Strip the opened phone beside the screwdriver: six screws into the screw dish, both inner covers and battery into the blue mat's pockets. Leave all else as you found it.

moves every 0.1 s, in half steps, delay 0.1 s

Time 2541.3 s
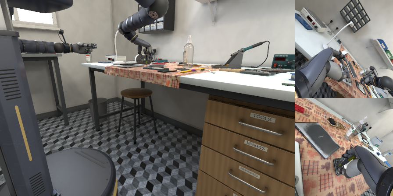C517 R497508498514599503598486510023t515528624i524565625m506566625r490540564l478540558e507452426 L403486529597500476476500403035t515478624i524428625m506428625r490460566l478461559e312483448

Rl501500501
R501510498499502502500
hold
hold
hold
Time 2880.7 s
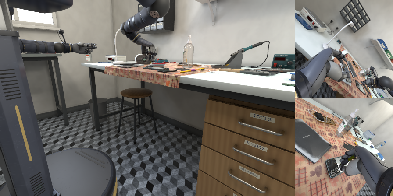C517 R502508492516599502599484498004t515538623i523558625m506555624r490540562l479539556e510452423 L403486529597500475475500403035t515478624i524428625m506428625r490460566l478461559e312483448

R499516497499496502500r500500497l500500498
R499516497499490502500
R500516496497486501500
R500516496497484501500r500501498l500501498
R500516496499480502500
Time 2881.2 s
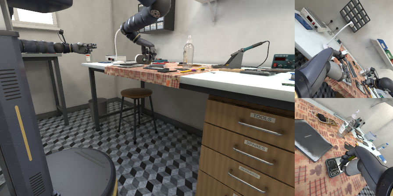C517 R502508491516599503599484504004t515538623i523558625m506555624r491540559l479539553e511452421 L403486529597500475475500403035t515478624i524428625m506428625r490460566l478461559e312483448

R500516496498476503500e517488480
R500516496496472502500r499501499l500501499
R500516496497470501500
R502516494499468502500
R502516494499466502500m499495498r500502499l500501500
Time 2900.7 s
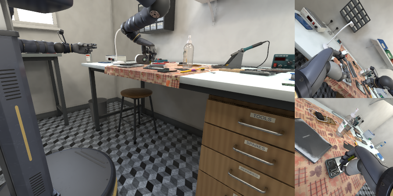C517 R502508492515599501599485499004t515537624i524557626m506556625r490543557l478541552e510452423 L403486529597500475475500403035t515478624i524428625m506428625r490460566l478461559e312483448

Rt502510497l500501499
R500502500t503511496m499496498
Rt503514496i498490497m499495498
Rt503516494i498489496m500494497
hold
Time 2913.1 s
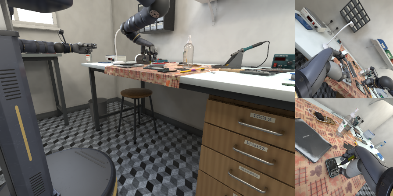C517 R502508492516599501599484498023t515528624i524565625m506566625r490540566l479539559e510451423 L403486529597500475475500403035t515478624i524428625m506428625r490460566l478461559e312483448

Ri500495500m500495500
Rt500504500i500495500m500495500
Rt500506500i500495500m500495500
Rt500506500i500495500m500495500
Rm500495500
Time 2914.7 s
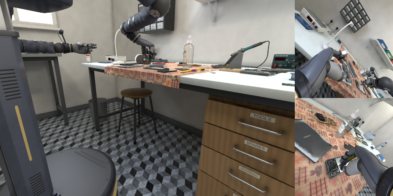C517 R502508492516599503599484502003t515538624i524557626m506556624r490540559l479539553e510451422 L403486529597500475475500403035t515478624i524428625m506428625r490460566l478461559e312483448

R502514497497480501500
R500514496497476501500
R502512494499474502500i498490496m499494498r499501499l500501499
R503512495499470502500e521486475
R503514495497466501500e522482474
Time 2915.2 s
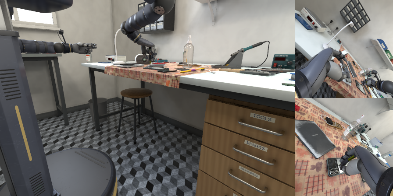C517 R502508491515599506596484521003t516538624i524557626m506555624r490541557l479541551e514449417 L403486529597500475475500403035t515478624i524428625m506428625r490460566l478461559e312483448

R503514495497466501500m500496498r500501499l500501500
R502512494499466502500
R502512494499466502500
R503514495497466501500t499514495r500502499
R502514497497466501500
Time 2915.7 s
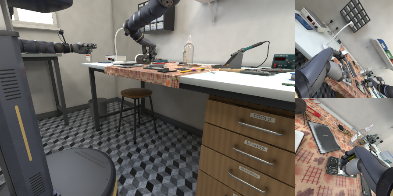C517 R502508491512599510585484550002t516538624i524557626m506555624r490542556l478542551e520445409 L403486529597500475475500403035t515478624i524428625m506428625r490460566l478461559e312483448

R502512497498464499500
R505512496500464500500e517480470
R505512496499466502500
R504512498497466501500
R504514498497466501500
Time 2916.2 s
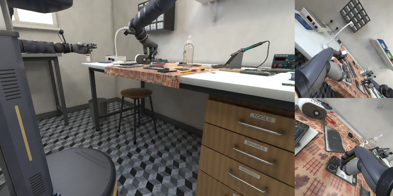C517 R503508491509599513564484575003t515538624i524557625m506555624r490543556l478542551e525439401 L403486529597500475475500403035t515478624i524428625m506428625r490460566l478461559e312483448

R505512496499466502500
R505512496499466502500
R504512498498466499500
R504512498498466499500e508478488
R506512499499468502500
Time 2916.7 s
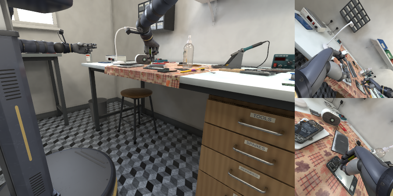C517 R503508491505599515537484591003t515539624i524557625m506555624r490543556l478542551e527435394 L403486529597500475475500403035t515478624i524428625m506428625r490460566l478461559e312483448

R506510499499472502500
R504510498497476501500
R503508499497480501500
R503508499500482500500
R503508499500486500500
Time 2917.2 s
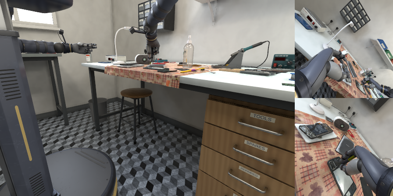C517 R503508491501599515513485598003t515539624i524557625m506556624r490543556l478542551e529429393 L403486529597500475475500403035t515478624i524428625m506428625r490460566l478461559e312483448

R503506499500490500500
R503506499500494500500
hold
hold
hold
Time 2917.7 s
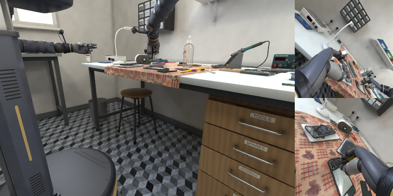C517 R503508491499599516505484599003t515538624i524557625m506556624r490543556l478542551e529427393 L403486529597500475475500403035t515478624i524428625m506428625r490460566l478461559e312483448

hold
hold
hold
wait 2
Rt500510496i498492497m500496498
Rt500504499i499497499m500499500
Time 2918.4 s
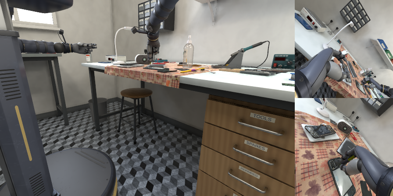C517 R503508491499599516505484599003t515539624i524557625m506556625r490543556l478542551e529427393 L403486529597500475475500403035t515478624i524428625m506428625r490460566l478461559e312483448

Rt500499500i500501500m500501500
Rt500498500i500502500m500502500
R501508498t500497500i500503500m500503500
Rt500496500i500504500m500505500
R501508498497500501500t500493500i500508499m500508500r500498504l501498502
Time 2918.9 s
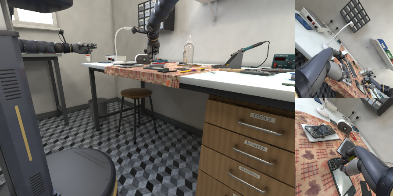C517 R503508491499599516505484599009t514535624i524560626m505559625r490543556l478542551e529427393 L403486529597500475475500403035t515478624i524428625m506428625r490460566l478461559e312483448

Ri500506500m501508500l500499503
Rt501495500i500503500m501504500r500498507l501498506
Rr500500504l500499504
Rr500500502
Rt500499501r500500502l500500502
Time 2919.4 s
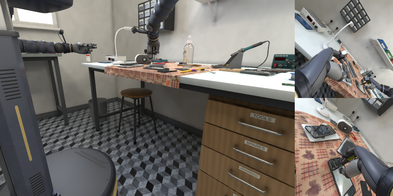C517 R503508491499599516505484599022t515528624i524566625m506566625r490541562l478540557e529427393 L403486529597500475475500403035t515478624i524428625m506428625r490460566l478461559e312483448

R501508498498502499500
R500508500498518499500r500500502
R500508500498538499500r500500502l500500501
R498508499500558500500e488542511
R497508501500572500500r500499501l501500501e482548531
R496508502500578500500r500499501e477548550
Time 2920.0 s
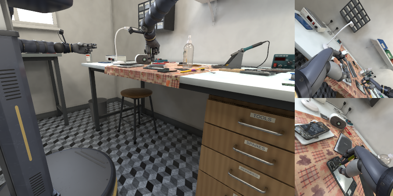C517 R503508491503599515531485594023t515527625i524566625m506566625r490541565l478539559e528433394 L403486529597500475475500403035t515478624i524428625m506428625r490460566l478461559e312483448

R496508502498580499500e472546563
R496508502498580499500e464546570
R496508502498580499500e460544574
R498508503498580499500e452544574
R498508503497578501500e450538570
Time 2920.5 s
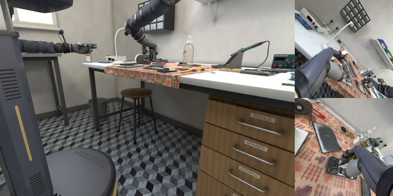C517 R503508491513599509586484548023t515528625i524566625m506566625r490540566l479539559e520445410 L403486529597500475475500403035t515478624i524428625m506428625r490460566l478461559e312483448

R498508503497564501500
R499506502498548499500
R500506500500528500500
hold
hold
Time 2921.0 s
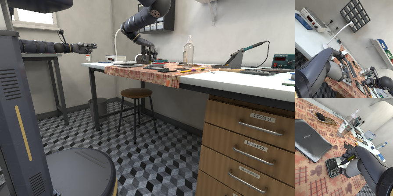C517 R502508492515599502599485499023t515528625i524566625m506566625r490540566l479539559e510451423 L403486529597500475475500403035t515478624i524428625m506428625r490460566l478461559e312483448

hold
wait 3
Rt500506500i500495500m500496501
hold
Rt500506500i500495500m500496500
Rt500506500i500495500m500494500
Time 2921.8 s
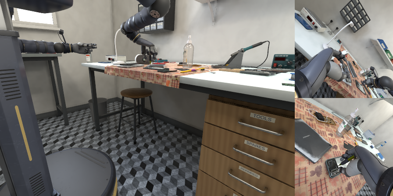C517 R502508492515599502599485499016t515531625i524562625m506563626r490540566l479539559e510452423 L403486529597500475475500403035t515478624i524428625m506428625r490460566l478461559e312483448

Rt500505500i500495500m500494500
Ri500499500m500495500
Rt500504498i499497499m500499499r500500499
Rt501510496i498495498m500497497r500500497l500500498
Rt501512495i498493497m499496497
Rt501513495i498492497m499495497r500500497l500500497
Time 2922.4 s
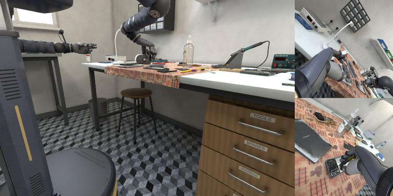C517 R502508492515599502599485499006t515537624i524559626m507558625r490540565l479540559e510452423 L403486529597500475475500403035t515478624i524428625m506428625r490460566l478461559e312483448

R500504500t501514495r500500497
R500500500t502515495i499491497m500495498r500500497l501501498
R500496500r500500497l501501498
R500492500i498490497r500500497l500501498
R500492500l500500498
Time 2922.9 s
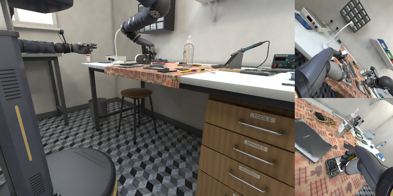C517 R502508492515599501599485499003t515539624i524558625m506556624r491540560l479540555e510452423 L403486529597500475475500403035t515478624i524428625m506428625r490460566l478461559e312483448

Rt501515494m500495498r500501497l500500498
R500498500
Ri498489496l500501498
Rt501513496i498491497m500496499r499501499
Rt501510496i499492497m500498499
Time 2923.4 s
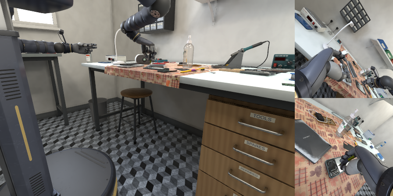C517 R502507492515599501599485499003t515539624i524558626m506556624r491541557l479541552e510451423 L403486529597500475475500403035t515478624i524428625m506428625r490460566l478461559e312483448

Rr499501499
Rt501510496m500498499r500502499
Rt502510497i498493498
hold
hold
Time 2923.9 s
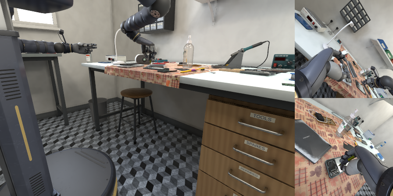C517 R502507492515599501599485499004t514538624i524557626m506556625r490543556l478542551e510451423 L403486529597500475475500403035t515478624i524428625m506428625r490460566l478461559e312483448

hold
R502500501500484500500
R503500502499472502500
R503498499499480502500
Rt502509497
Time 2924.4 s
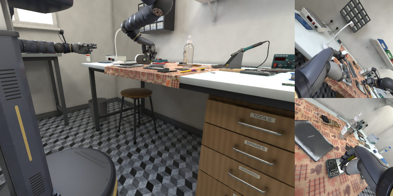C517 R503507492514599503598486511004t514538624i524557626m506556625r490543556l478542551e512450421 L403486529597500475475500403035t515478624i524428625m506428625r490460566l478461559e312483448

Rm500498499
hold
hold
R500500500
Rm500499500
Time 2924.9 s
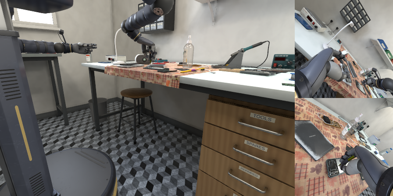C517 R502507492514599503598486512004t514538624i524557626m506556625r490543556l478542551e513450420 L403486529597500475475500403035t515478624i524428625m506428625r490460566l478461559e312483448

hold
Rt502510497m500498500
Rm500498499
hold
Rt502509497
hold
R500500500500498500500
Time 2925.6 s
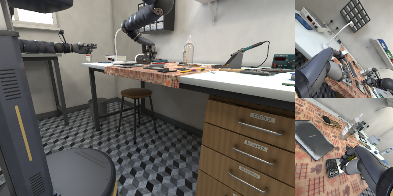C517 R502507492514599503598486512004t514538624i524558626m506557625r490543556l478542551e513450420 L403486529597500475475500403035t515478624i524428625m506428625r490460566l478461559e312483448

R501500498500488500500
R500500496501478498500e516486482
R500500496501474498500
R499502497500476500500
R498504499501486503500t503510497i498492497
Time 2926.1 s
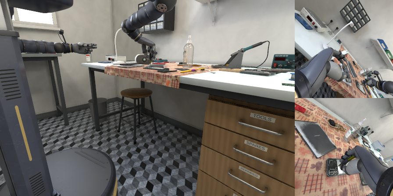C517 R503507492514599505595485528004t514538624i524558626m506557625r490543556l478542551e516448417 L403486529597500475475500403035t515478624i524428625m506428625r490460566l478461559e312483448

R498504499502494501500
hold
hold
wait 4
R501500498
hold
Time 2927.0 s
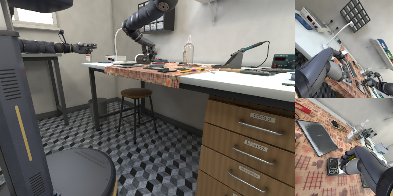C517 R502508492513599507594485532004t515538624i524557626m506557625r490543556l478542551e517447414 L403486529597500475475500403035t515478624i524428625m506428625r490460566l478461559e312483448

hold
hold
R500502500
R500504500m500499500
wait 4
Rt502509497
hold
Rt502508497
hold
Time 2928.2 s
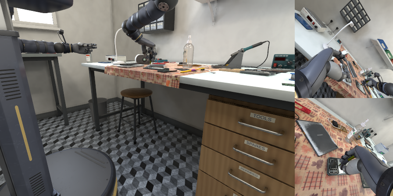C517 R502508491513599507594485532004t515538624i524557626m506557625r490543556l478542551e517447414 L403486529597500475475500403035t515478624i524428625m506428625r490460566l478461559e312483448

hold
R500498500t503511497i498491497
R500496500t503513496i498491496m500498499
R500496500i498490496
Rt503512496
Rt503511496i497491496
Ri497491497
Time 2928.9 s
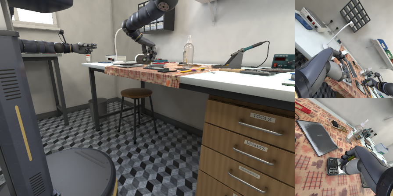C517 R502507491513599507594485532003t515539624i525557625m506557625r490543556l478542551e517447414 L403486529597500475475500403035t515478624i524428625m506428625r490460566l478461559e312483448

R500502500m500499500
R500506500t503512496m500498500
Ri498490496
hold
Rt503510496i498491496
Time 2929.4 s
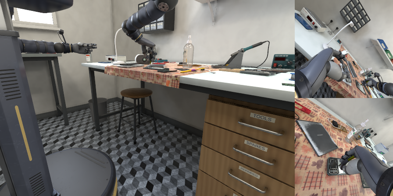C517 R502508491513599507594485532003t515539624i524557626m506556625r490543556l478542551e517447414 L403486529597500475475500403035t515478624i524428625m506428625r490460566l478461559e312483448

Rt503509497i498492497m501499499
hold
Rt503511496i498491496
Rt503513496i497490496m500497499
Rt503514495i497489496
Rt503515495m500496499
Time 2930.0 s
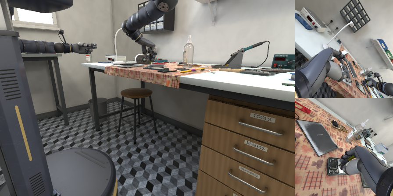C517 R502508491513599507594485532003t515539624i524557625m506557625r490543556l478542551e517447414 L403486529597500475475500403035t515478624i524428625m506428625r490460566l478461559e312483448

R500502500
Rt503514495
Rt503513496i498489496m500497499
Rt502511496i498490496m500498499
Rt502510496
Rt502508497i498492497m500499499
R500498500
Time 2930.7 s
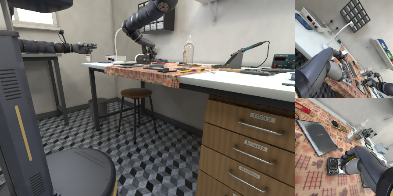C517 R502508491513599507593485532003t515539624i524557625m506557625r490543556l478542551e517447414 L403486529597500475475500403035t515478624i524428625m506428625r490460566l478461559e312483448

R500496500t503511496i498491496m500498499
R500496500t503514495i498489496m500496499
Rt503515495
Ri497489496
Rm500496498
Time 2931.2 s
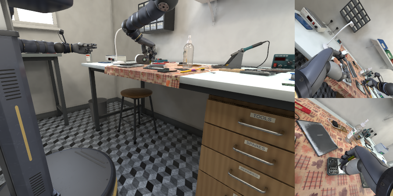C517 R502507491513599507594485532003t515539624i525557625m506557625r490543556l478542551e517447414 L403486529597500475475500403035t515478624i524428625m506428625r490460566l478461559e312483448

R500502500t503513495i497490496
R500506500t502511496i498491497m500497499
Rt502510497m500498500
hold
Rt502510497
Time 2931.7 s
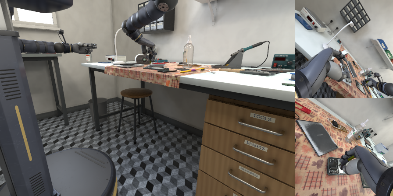C517 R502508491513599507594485532003t515539624i525557626m506557626r490543556l478542551e517448414 L403486529597500475475500403035t515478624i524428625m506428625r490460566l478461559e312483448

Rt502508497i498493497m500499499
Rt502506498i498494498
Rt502505498i498495498r500500501
Rt502507498i498494498l500500501
Rt502510497i498492497m500497499
Rt502513496i498491497
Rm500496499r500500499l500500499
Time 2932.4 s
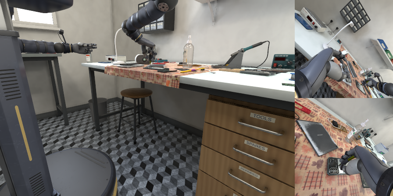C517 R502508491513599507593485532003t515538624i524557626m506557625r490543557l478542552e517448414 L403486529597500475475500403035t515478624i524428625m506428625r490460566l478461559e312483448

Rm500496498
Rt502510497m500497499
Rt502509497i498492497m500498499
R500504500t502507498i498493498
Rt502506498m500499499
R500506500
Rt501505499i498494498m500499500r499500501l501500501
hold
Rt502507498
hold
Rt501505499i499495498
Rt501503499i499496498m500500499r500499501l500499501
Rr500499502l500499502
Ri499496499r500499503
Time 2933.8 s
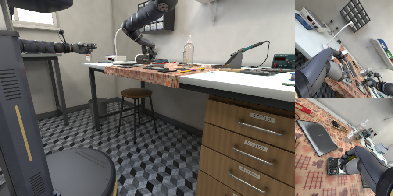C517 R502508491514599507593485532004t515538625i524558626m506557625r490542558l478541552e516448414 L403486529597500475475500403035t515478624i524428625m506428625r490460566l478461559e312483448

Rt501506498i499494498m500499500
Rt502511496i498492497m500496499r501500500l501500500
Rt502515495i498490496m500494498r500501498l501500499
Rt502514495l501501498
Rm500495498r500501498
